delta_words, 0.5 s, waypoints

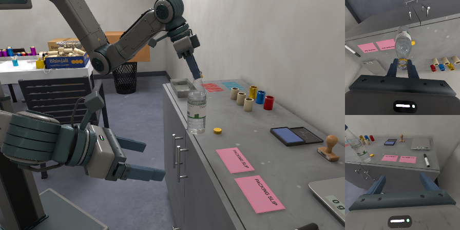R -51 287 408, 80 47 38, 43 1 -90, 95. L 76 209 765, 41 91 -4, 10 0 99, 25. Camera 454, 0 42 91, 100 1 0

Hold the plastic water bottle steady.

R right 28 down 25 away 43 tipaway 3 tipright 8 close 3 L left 17 down 4 near 207 cw 21 close 5
